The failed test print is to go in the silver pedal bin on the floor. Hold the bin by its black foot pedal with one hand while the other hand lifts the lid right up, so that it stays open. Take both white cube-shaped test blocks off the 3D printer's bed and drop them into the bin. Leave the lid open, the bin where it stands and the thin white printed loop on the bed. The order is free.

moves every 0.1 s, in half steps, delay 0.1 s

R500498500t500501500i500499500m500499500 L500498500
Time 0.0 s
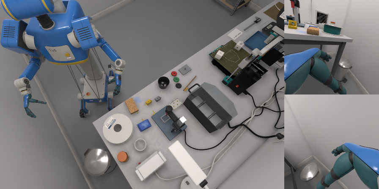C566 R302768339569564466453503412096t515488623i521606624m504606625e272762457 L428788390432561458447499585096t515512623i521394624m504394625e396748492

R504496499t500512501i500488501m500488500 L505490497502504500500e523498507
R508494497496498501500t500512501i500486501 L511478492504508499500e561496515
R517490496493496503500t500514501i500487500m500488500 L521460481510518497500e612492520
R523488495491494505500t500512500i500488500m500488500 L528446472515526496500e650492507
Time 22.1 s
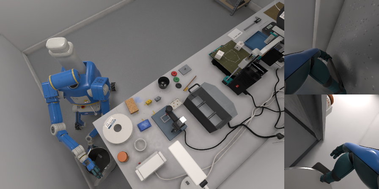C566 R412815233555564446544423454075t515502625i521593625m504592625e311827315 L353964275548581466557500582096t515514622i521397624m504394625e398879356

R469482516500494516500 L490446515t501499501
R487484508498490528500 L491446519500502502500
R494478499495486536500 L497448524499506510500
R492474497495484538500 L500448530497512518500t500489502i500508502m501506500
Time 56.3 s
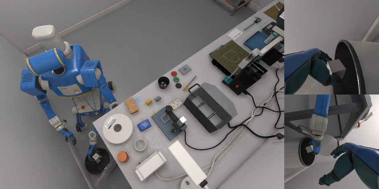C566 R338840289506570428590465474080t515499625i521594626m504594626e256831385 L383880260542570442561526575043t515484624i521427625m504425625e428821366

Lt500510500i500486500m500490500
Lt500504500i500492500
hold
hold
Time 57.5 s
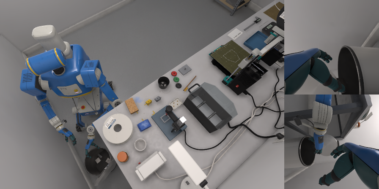C566 R338840289506570428590465474080t515499625i521594626m504594626e256831385 L379871273542569441560528575090t515506625i521401625m504401625e432823373

L485450601500498502500
L482452596500500502500
L479456574
L482464552498500500500
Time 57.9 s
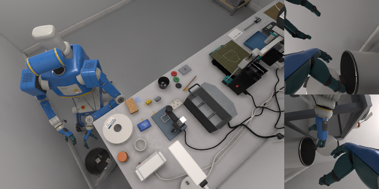C566 R338840289506570428590465474080t515499625i521594626m504594626e256831385 L376862291541569441558529576090t515506625i521401625m504401625e439824384

L488478527
L494490511
hold
hold
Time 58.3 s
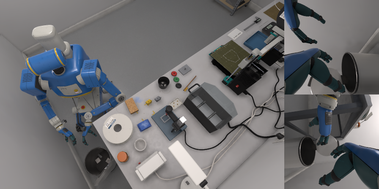C566 R338840289506570428590465474080t515499625i521594626m504594626e256831385 L374858296542569441558530575090t515506625i521401625m504401625e439825388

hold
hold
hold
hold
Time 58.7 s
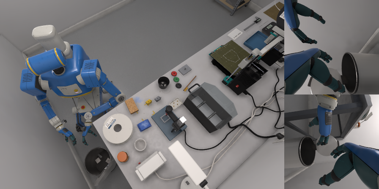C566 R338840289506570428590465474080t515499625i521594626m504594626e256831385 L374858296542569441558530575090t515506625i521401625m504401625e439825388

hold
hold
hold
hold
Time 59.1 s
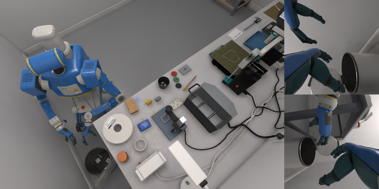C566 R338840289506570428590465474080t515499625i521594626m504594626e256831385 L374858296542569441558530575090t515506625i521401625m504401625e439825388

done
